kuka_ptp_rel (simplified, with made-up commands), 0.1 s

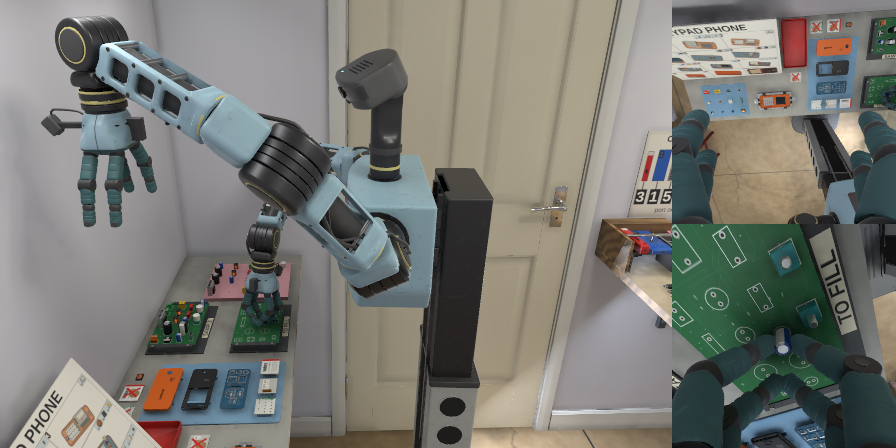R joints 89 52 -121 126 68 -54 -79, 356 -133 32, 6 20 -98, -93 37 2, 8, tips 18 -13 131, 19 11 131, -19 4 131, -19 -7 131. L joints 153 34 -129 63 -47 115 -69, 454 296 534, 0 0 -100, 0 -100 0, 112, tips 19 66 131, 19 -66 131, -19 -66 131, -19 66 131. Torso joints 776. Base. Camera 103 998 813, 4 -91 -41, -100 -5 0

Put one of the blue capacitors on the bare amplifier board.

R: PTP_REL {A1 0.04, A2 0.09, A3 0.02, A4 -0.05, A5 0.13, A6 0.00, A7 -0.19}
R: GRIP(0.0)
R: SET_thumb({thumb_x 0.0, thumb_y -1.1, thumb_z 0.4})
R: SET_index({index_x 0.0, index_y 2.3, index_z 1.3})
R: SET_middle({middle_x 0.0, middle_y 2.2, middle_z 1.3})
R: SET_ring({ring_x 0.0, ring_y -1.6, ring_z 0.9})
L: PTP_REL {A1 -0.04, A2 -0.05, A3 0.00, A4 -0.07, A5 0.01, A6 0.01, A7 -0.02}
